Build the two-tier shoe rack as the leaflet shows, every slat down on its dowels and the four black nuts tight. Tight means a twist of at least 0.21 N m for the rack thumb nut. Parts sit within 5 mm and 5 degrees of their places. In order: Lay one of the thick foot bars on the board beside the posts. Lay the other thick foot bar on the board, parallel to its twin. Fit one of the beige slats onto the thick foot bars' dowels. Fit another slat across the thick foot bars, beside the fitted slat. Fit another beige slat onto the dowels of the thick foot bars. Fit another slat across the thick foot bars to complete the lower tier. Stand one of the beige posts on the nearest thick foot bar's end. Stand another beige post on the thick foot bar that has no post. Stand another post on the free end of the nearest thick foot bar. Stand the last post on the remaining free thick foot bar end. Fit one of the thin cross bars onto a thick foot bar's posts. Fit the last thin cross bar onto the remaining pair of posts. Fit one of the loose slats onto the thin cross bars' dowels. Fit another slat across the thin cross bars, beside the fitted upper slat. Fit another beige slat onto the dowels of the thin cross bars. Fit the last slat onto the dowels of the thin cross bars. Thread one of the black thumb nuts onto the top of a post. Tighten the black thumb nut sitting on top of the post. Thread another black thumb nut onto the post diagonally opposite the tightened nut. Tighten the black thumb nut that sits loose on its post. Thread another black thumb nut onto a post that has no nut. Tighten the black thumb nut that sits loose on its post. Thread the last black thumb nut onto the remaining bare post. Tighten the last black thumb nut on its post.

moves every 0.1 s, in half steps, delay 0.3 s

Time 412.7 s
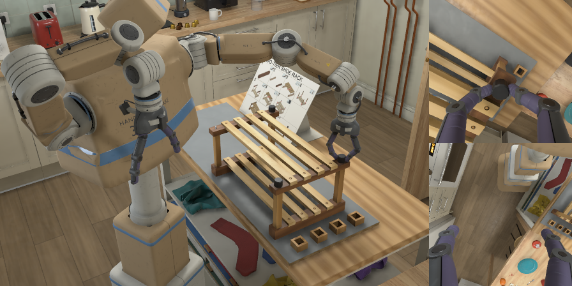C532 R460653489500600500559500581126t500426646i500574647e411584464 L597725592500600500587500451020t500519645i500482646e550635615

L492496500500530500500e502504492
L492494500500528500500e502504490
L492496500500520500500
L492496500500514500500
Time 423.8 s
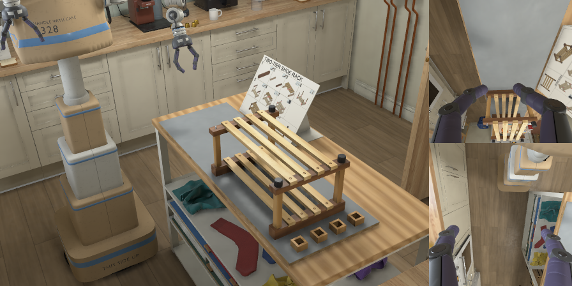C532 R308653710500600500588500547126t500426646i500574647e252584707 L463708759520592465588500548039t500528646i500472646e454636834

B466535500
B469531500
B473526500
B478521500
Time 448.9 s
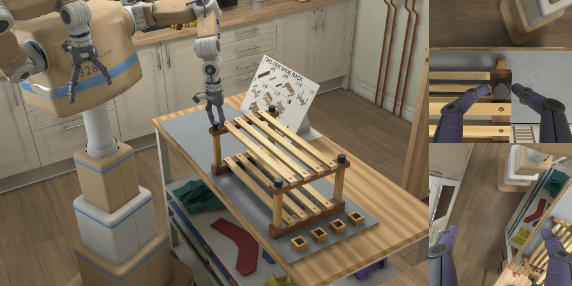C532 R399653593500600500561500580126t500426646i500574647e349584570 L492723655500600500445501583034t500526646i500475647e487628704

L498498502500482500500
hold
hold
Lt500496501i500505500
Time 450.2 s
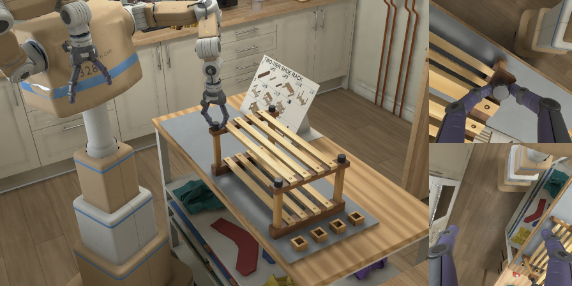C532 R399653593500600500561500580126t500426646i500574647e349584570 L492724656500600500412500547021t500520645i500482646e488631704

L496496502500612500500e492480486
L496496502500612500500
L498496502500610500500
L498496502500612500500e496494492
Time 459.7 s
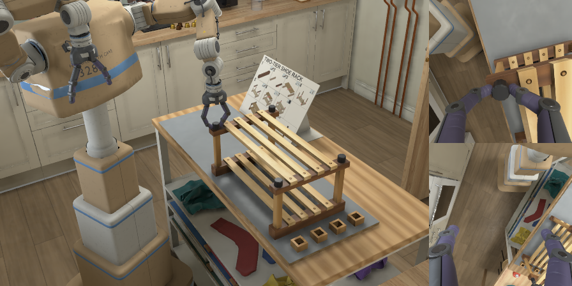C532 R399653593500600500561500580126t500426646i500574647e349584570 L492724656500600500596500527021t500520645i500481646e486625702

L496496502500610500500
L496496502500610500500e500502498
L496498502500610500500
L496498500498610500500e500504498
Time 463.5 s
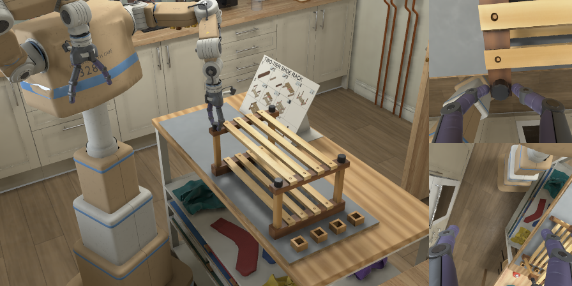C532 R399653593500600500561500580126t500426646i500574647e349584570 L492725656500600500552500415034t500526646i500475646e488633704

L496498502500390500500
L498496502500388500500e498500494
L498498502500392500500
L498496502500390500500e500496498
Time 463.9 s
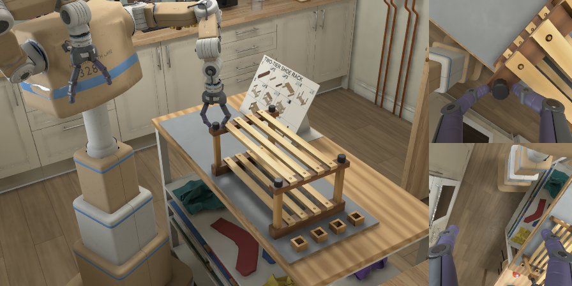C532 R399653593500600500561500580126t500426646i500574647e349584570 L492724655500600500598500479034t500526646i500475646e488632704

L498498504500388500500
L498496502500390500500e498492496
L496498502500390500500
L498496502500390500500e500498498
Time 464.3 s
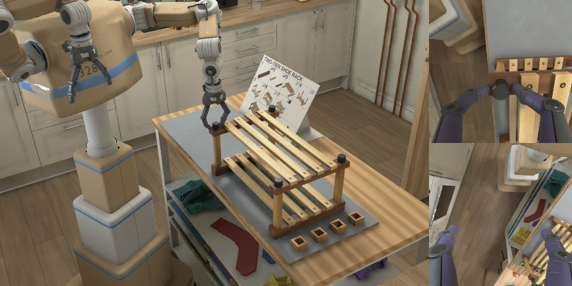C532 R399653593500600500561500580126t500426646i500574647e349584570 L492724656500600500583500555034t500526646i500475646e488633704

L498498502500388500500
L498496502500388498500e500500498
L498498502500390500500e498500496
L498496500498388500500e498496496
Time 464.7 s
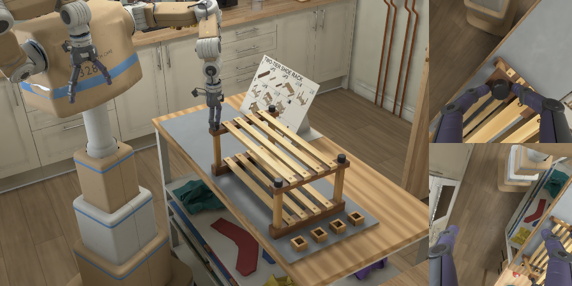C532 R399653593500600500561500580126t500426646i500574647e349584570 L492724656500600500518500598034t500526646i500475646e488632704

L496496502500388500500e500500498
L496496502500398500500
L498498502500434500500
hold
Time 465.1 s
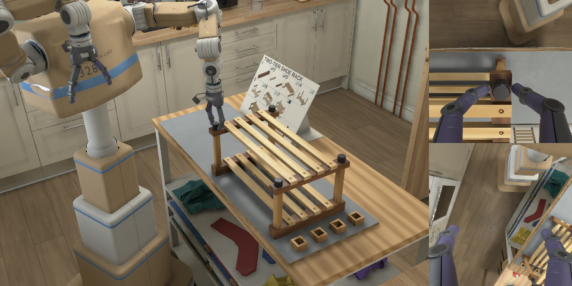C532 R399653593500600500561500580126t500426646i500574647e349584570 L492724655500600500442500581034t500526646i500475646e488632704

L498498502500496500500
hold
Lt500495500i500505500
hold
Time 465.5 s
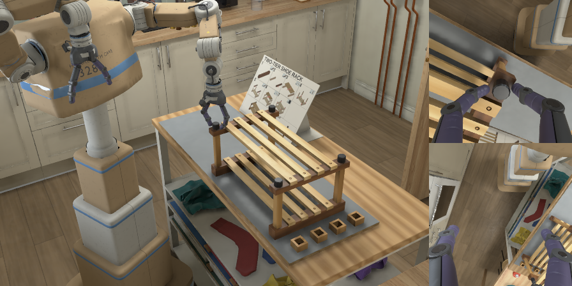C532 R399653593500600500561500580126t500426646i500574647e349584570 L492724655500600500415500553034t500526646i500475646e488633705

Lt500495500i500505500
Lt500497499i500505499
Lt500488495i500518493
Lt500479490i500531485
L498498502500506498500t500477489i500533482
L496496502500544498500t500477490i500533483
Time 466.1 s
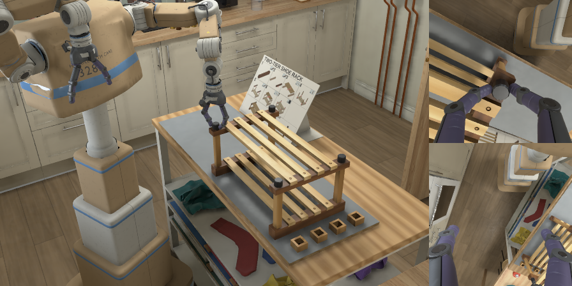C532 R399653593500600500561500580126t500426646i500574647e349584570 L492724656500600500415500553024t500521646i500480646e488634705

L496496502500586500500e496482492
L498496502500608500500t500477490
L498496502500612500500
L498496502500610500500
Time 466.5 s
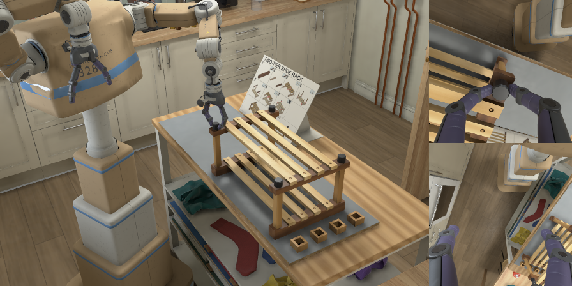C532 R399653593500600500561500580126t500426646i500574647e349584570 L492724656500600500427500569020t500519645i500482645e488633704

L498496502500610500500t500478490i500532484e492480486
L498496502500612500500
L496496502500610500500
L498496502500608500500t500479491i500531485
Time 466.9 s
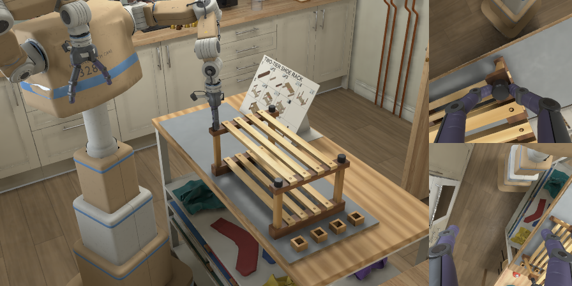C532 R399653593500600500561500580126t500426646i500574647e349584570 L492725656500600500500500600020t500519645i500482645e488629704

L498496502500608500500
L498496502500608500500e498502494
L496496502500610500500e500508496
L496496502500610500500e500508496
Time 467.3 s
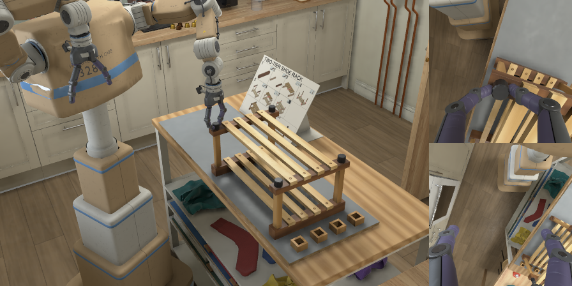C532 R399653593500600500561500580126t500426646i500574647e349584570 L492724656500600500572500570020t500519645i500482646e486625702

L498496502500610498500i500530485
L498496500500610498500e498500494
L496496500500610500500e500506496
L496496502500610500500
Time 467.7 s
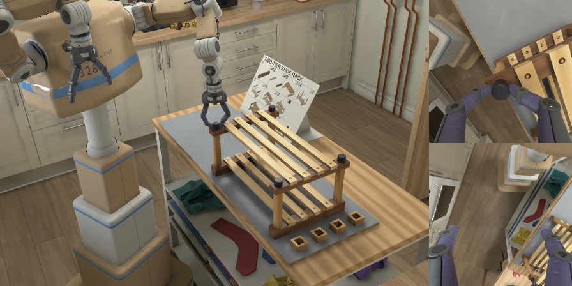C532 R399653593500600500561500580126t500426646i500574647e349584570 L492725656500600500600500497020t500519645i500482646e486625702

L498496502500610500500e498502494
L496496502500612500500t500480492i500529486
L496496502500612500500e500504498
L496496502500610500500
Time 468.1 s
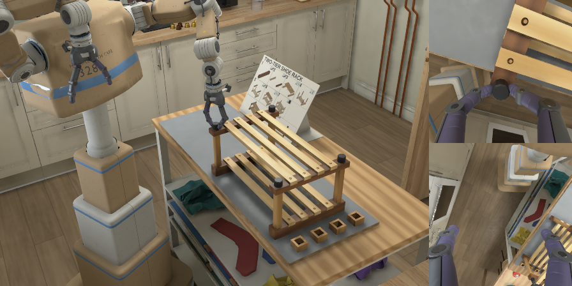C532 R399653593500600500561500580126t500426646i500574647e349584570 L492725656500600500568500427020t500519645i500482646e486625702

L498498500500608500500e500506496
L496498500500612500500t500481492i500528487
L496496502500610500500i500527487e500504498
L496496502500610500500t500482493i500527488e502510500
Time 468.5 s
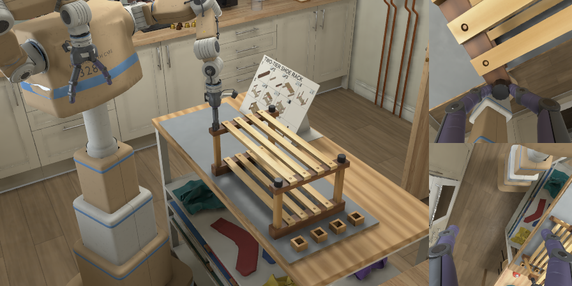C532 R399653593500600500561500580126t500426646i500574647e349584570 L492725656500600500494500400020t500519645i500482646e486625702

L498498502500608500500i500526488
L498498502500610500500
L496496502500602500500
L496496502500566500500
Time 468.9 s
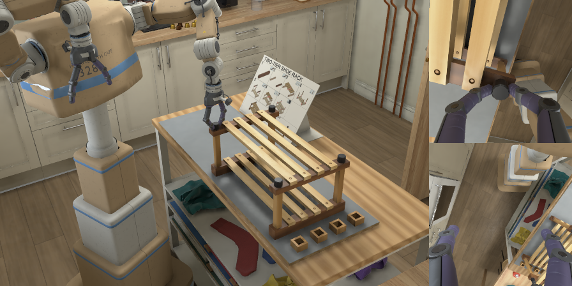C532 R399653593500600500561500580126t500426646i500574647e349584570 L492725656500600500431500428020t500519645i500482646e486625702

Lt500484493i500525489
Lt500484494
L498498502i500524490
Lt500488496i500518493
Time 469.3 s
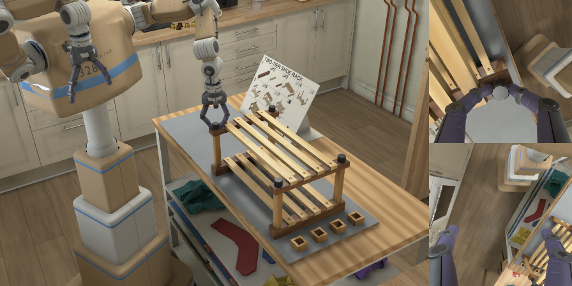C532 R399653593500600500561500580126t500426646i500574647e349584570 L492725656500600500401500488021t500519645i500482646e485623701

Lt500496499i500506498
Lt500501500i500499500
Lt500503500i500497500
Lt500504500i500496500
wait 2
Lt500501500i500498500
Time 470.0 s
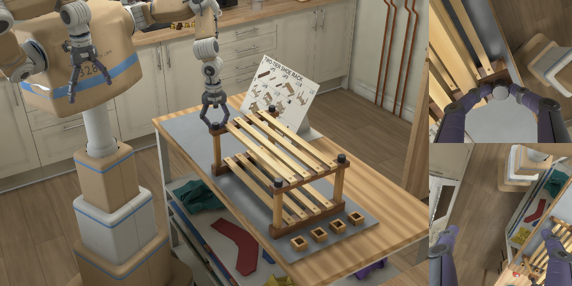C532 R399653593500600500561500580126t500426646i500574647e349584570 L492725656500600500401500488025t500521646i500479646e485623701

L498496502500494500500t500501500
L498496502500456500500t500501500
L498498502498416500500t500501500
L498498502498394500500
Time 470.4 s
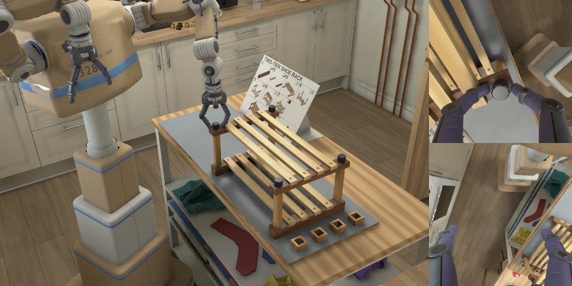C532 R399653593500600500561500580126t500426646i500574647e349584570 L492725656500600500401500488031t500524646i500476646e485623701

L498498502500388500500
L498496502500388500500
L496496502500390500500
L496496500500390500500
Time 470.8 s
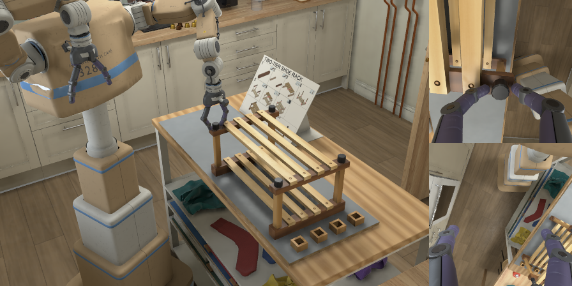C532 R399653593500600500561500580126t500426646i500574647e349584570 L492725656500600500425500434033t500525646i500475646e487626702

L498498502502390500500
L498498502502388500500
L498498502500392498500e498506494
L498498502500390498500
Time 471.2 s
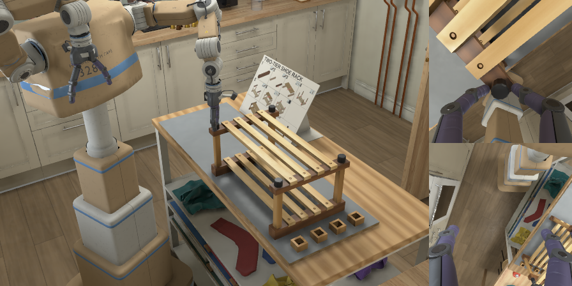C532 R399653593500600500561500580126t500426646i500574647e349584570 L492724656500600500496500400033t500525646i500475646e488630704

L496496500500390500500e498498494
L496498502500388500500
L498496502500390500500e500500498
L498498502500388500500e498500494
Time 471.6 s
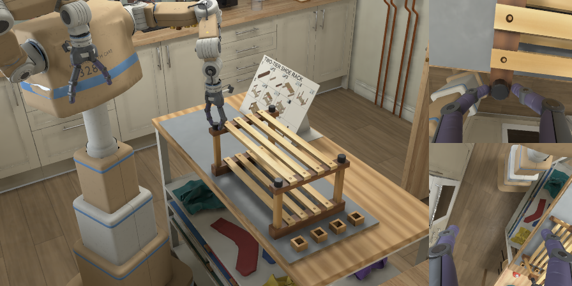C532 R399653593500600500561500580126t500426646i500574647e349584570 L492724656500600500569500428033t500525646i500475646e488632704

L498496502500390500500e498498494
L496496502500388500500e500502498
L498496502500388500500e498500496
L498498502500388500500e500500498
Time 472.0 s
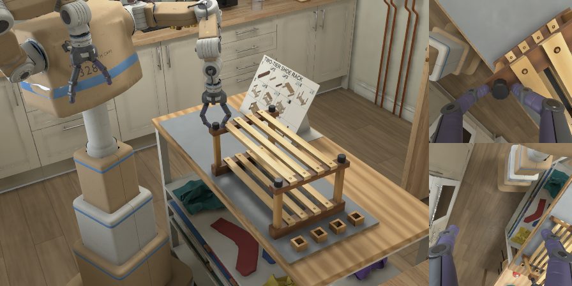C532 R399653593500600500561500580126t500426646i500574647e349584570 L492724656500600500600500500033t500525646i500475646e488632704

L498496502500388500500e500498498
L496498502500390500500e500500498
L496498502500388500500e498500496
L498496502500390500500
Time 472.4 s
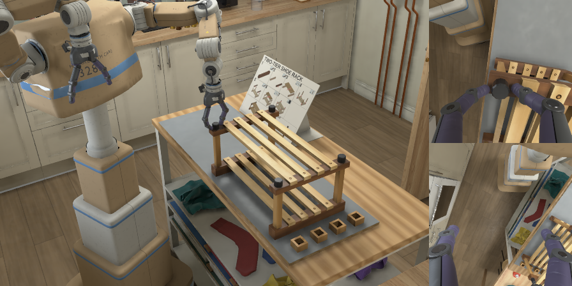C532 R399653593500600500561500580126t500426646i500574647e349584570 L492724656500600500570500572033t500525646i500475646e488632704

L498496502500390500500e500500498
L498498502500388500500e498498494
L498498500500398498500
L496498502500432500500
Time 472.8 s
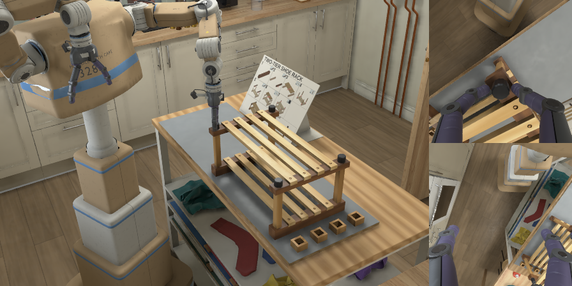C532 R399653593500600500561500580126t500426646i500574647e349584570 L492724656500600500496500600033t500525646i500475646e488632705

hold
hold
hold
Lt500496500i500504500
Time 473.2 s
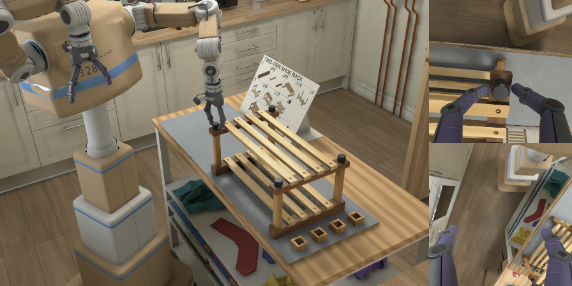C532 R399653593500600500561500580126t500426646i500574647e349584570 L492724656500600500440500580033t500525646i500475646e488633704

hold
Lt500496500
Lt500496500i500504500
Lt500496500i500504500
Lt500499500i500501500
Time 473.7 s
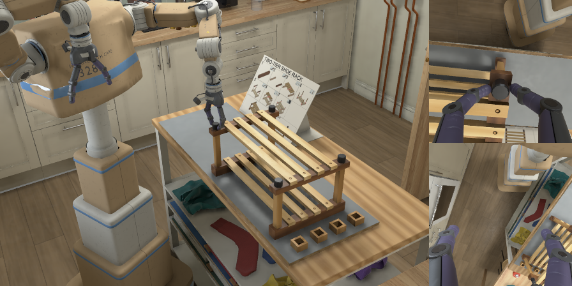C532 R399653593500600500561500580126t500426646i500574647e349584570 L492724656500600500441500580027t500522646i500478646e488633705

Lt500488495i500518493
Lt500476489i500535482
Lt500468482i500545471
Li500543472
L498496502500520498500t500468482i500544472
L498496500500558500500t500469483
L498496500500588500500
L498496500500598500500e494480488
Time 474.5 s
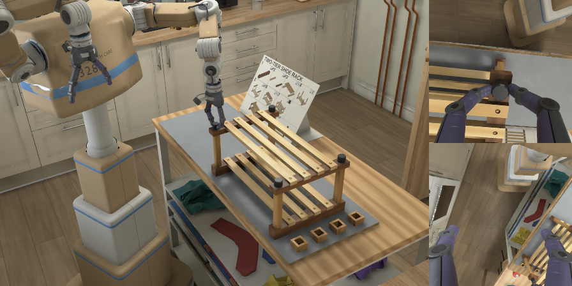C532 R399653593500600500561500580126t500426646i500574647e349584570 L492724656500600500441500581020t500518645i500481646e488633705

L498496502500600500500
L498496502500598500500
L498496502500600500500
L496496500500598500500e492480486
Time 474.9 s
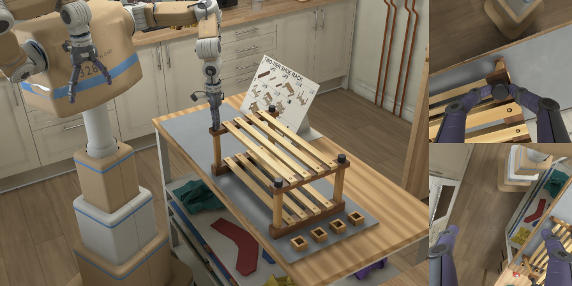C532 R399653593500600500561500580126t500426646i500574647e349584570 L492724656500600500491500600020t500518645i500481646e488631704

L496496500500600500500
L498496500500598500500
L498496502500598500500e496496492
L496496500500600500500e498502494
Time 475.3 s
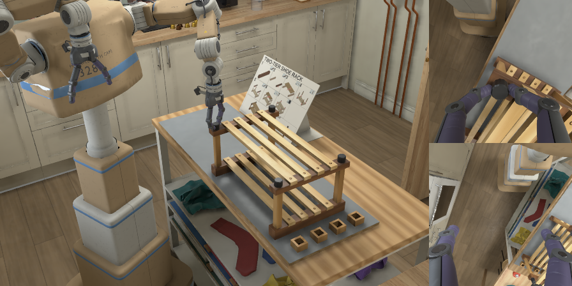C532 R399653593500600500561500580126t500426646i500574647e349584570 L492724656500600500559500581020t500518645i500481646e487627703

L496496502500582500500e500508496
L496496502500556500500
L496496502500540498500
L496496500500532498500
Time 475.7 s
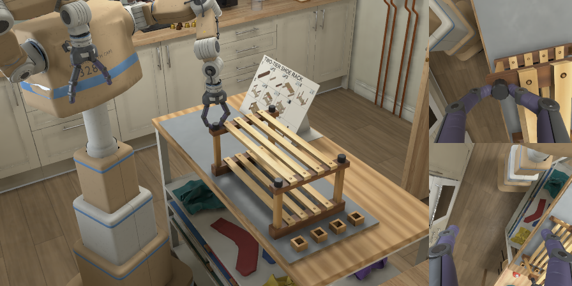C532 R399653593500600500561500580126t500426646i500574647e349584570 L492724656500600500598500522020t500518645i500482646e486625702

L498496500500532500500
L498496500500530500500e502508502
L496496502500530500500
L496496502500532500500
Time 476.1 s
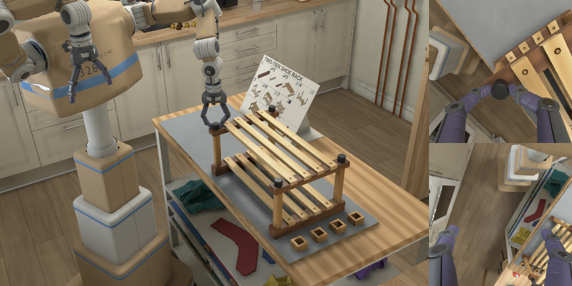C532 R399653593500600500561500580126t500426646i500574647e349584570 L492724656500600500599500488020t500518645i500482646e486625701

L498496500500532500500
L496496500500530500500
L496496502500530500500
L496496502500532500500e502508500
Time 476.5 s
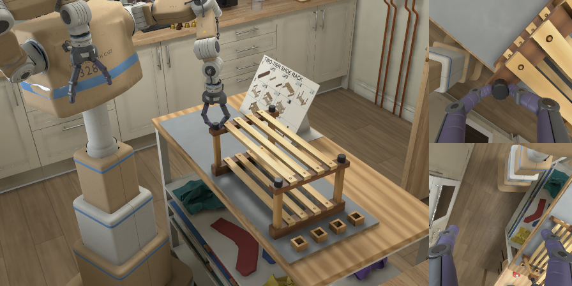C532 R399653593500600500561500580126t500426646i500574647e349584570 L492724656500600500594500466020t500518645i500481646e486625702

L496496500500532500500
L498496500498532500500
L498496502498526498500
L496496502500520498500
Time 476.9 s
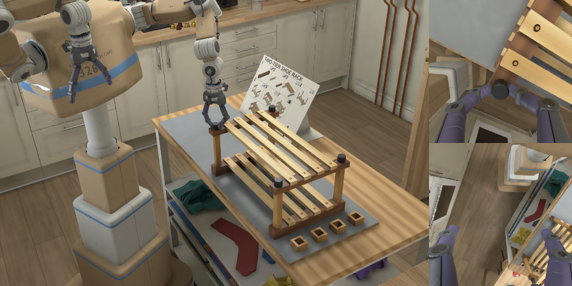C532 R399653593500600500561500580126t500426646i500574647e349584570 L492724656500600501584500446020t500518645i500481646e486625702

L496496500500514500500
L498496500500512500500
L498496502500512500500
L496496502500512500500
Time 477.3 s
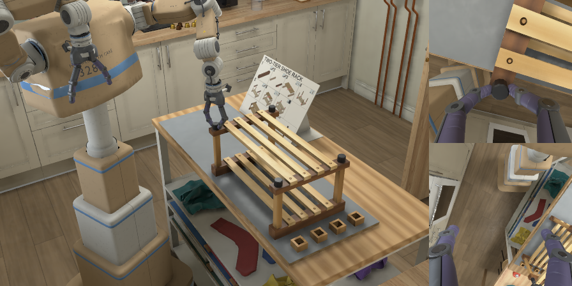C532 R399653593500600500561500580126t500426646i500574647e349584570 L492724656500600500573500432020t500518645i500481646e486625702

L496496502500512500500
L496496500500512500500
L498496500500512500500
L498496502500498500500
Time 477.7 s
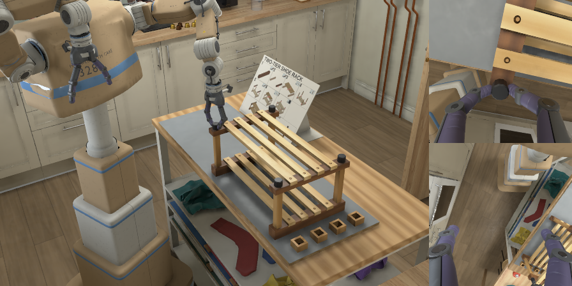C532 R399653593500600500561500580126t500426646i500574647e349584570 L492724656500600500568500426020t500518645i500481646e486625702

hold
hold
hold
hold
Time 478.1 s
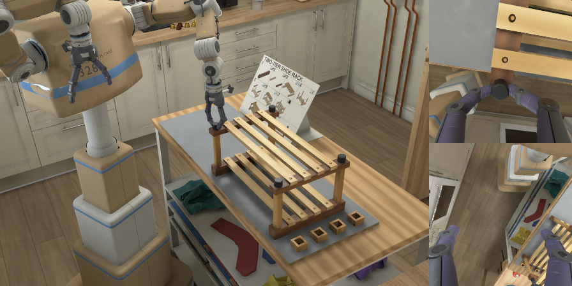C532 R399653593500600500561500580126t500426646i500574647e349584570 L492724655500600500565500424020t500518645i500481646e486625701

Lt500475488i500537479
Lt500490496i500516494
Lt500501500i500499500
Lt500503500i500497500
L496498502t500504500i500496500
Lt500513500i500488500
Lt500513500i500488500
Lt500509500i500491500
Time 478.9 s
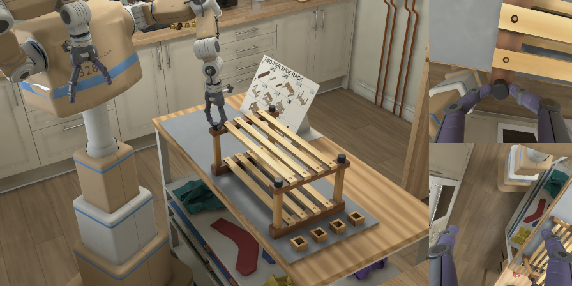C532 R399653593500600500561500580126t500426646i500574647e349584570 L492724655500600500566500425025t500520645i500479646e486625701

hold
Lt500500501
L498494502
L498478502
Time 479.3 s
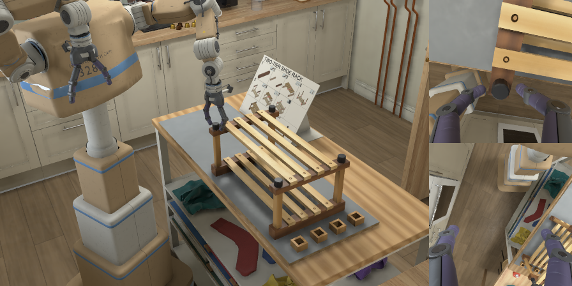C532 R399653593500600500561500580126t500426646i500574647e349584570 L492725656500600500566500424048t500533645i500468646e486625701

L494456502
L472436505
L444424511
L420428514
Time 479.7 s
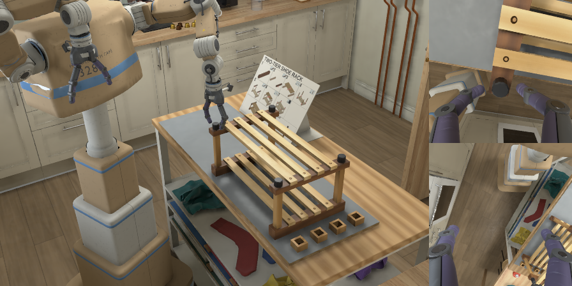C532 R399653593500600500561500580126t500426646i500574647e349584570 L492722656500600500566500425049t500533646i500467646e486624702

L408438516
L420452514
L442466511
L468482507
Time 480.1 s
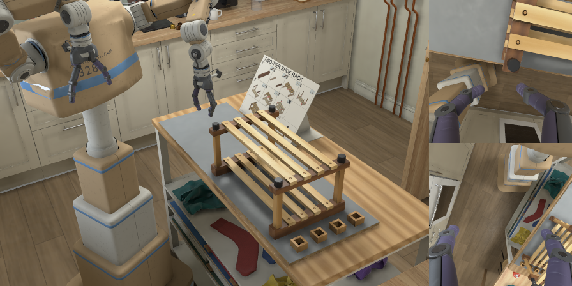C532 R399653593500600500561500580126t500426646i500574647e349584570 L480708657500600500566499424049t500533646i500467646e485614706

hold
hold
L498498502
hold
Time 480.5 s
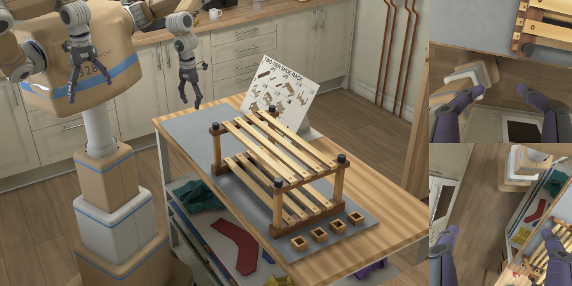C532 R399653593500600500561500580126t500426646i500574647e350584570 L470702659500600500566500425049t500533646i500467646e483610707

hold
L496496502
L496496500e496494496
L496498500
hold
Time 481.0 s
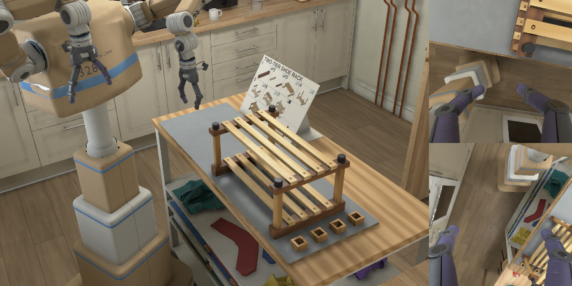C532 R399653593500600500561500580126t500426646i500574647e350584570 L470702659500600500566500425049t500533646i500467646e483610706

hold
hold
hold
hold
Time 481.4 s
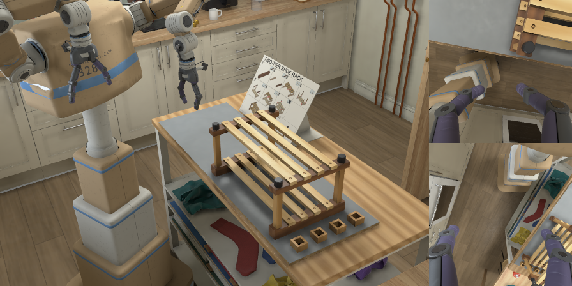C532 R399653593500600500561500580126t500426646i500574647e349584570 L469702659500600500566500424049t500533646i500467646e482609706

hold
hold
hold
hold
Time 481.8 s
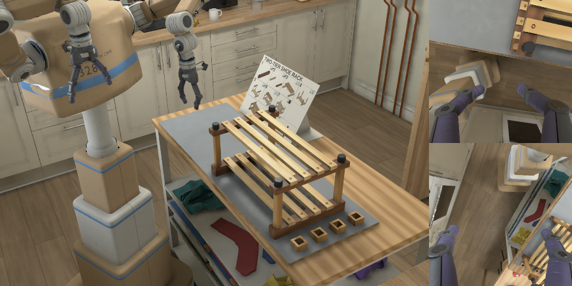C532 R399653593500600500561500580126t500426646i500574647e349584570 L469702659500600500566500424049t500533646i500467646e482609706

hold
hold
hold
hold
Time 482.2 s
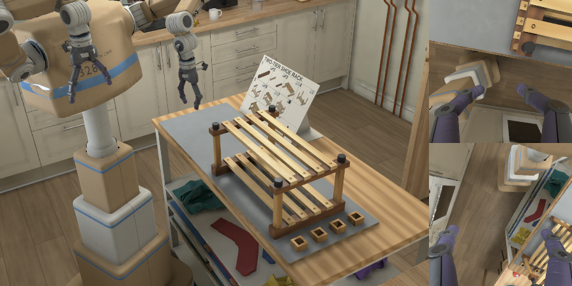C532 R399653593500600500561500580126t500426646i500574647e349584570 L469702659500600500566500424049t500533646i500467646e482609706

done
